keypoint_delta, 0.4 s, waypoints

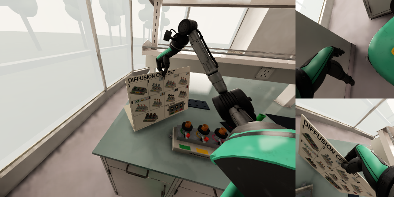R 90 177 515, 10 99 -8, -68 12 72, 0, tips 14 40 124, 16 52 125, 2 49 124, -10 43 56, -22 42 51. L -311 920 -184, -7 98 -20, 46 -14 -87, 96, tips 15 12 123, 21 -106 124, 4 -106 125, -13 -107 122, -28 -104 102. Base. Head -32 28. Camera 1338, 3 55 84, 100 -5 0

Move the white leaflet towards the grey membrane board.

R499498500t501525488i503483493m503489493r500500499l500500500 L500500500 B500500500
